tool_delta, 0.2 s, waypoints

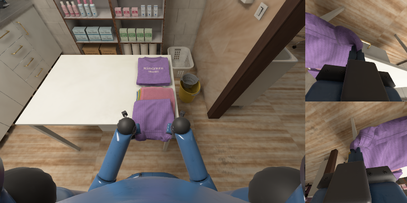R 121 724 283, 0 97 24, -98 -5 20, 4. L -112 725 283, 0 97 25, -98 5 -21, 6. Base. Head 0 55. Camera 1582, 0 82 57, 100 0 0

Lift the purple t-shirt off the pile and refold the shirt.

R500500500500500500501 L500500500500501500515 B500500500
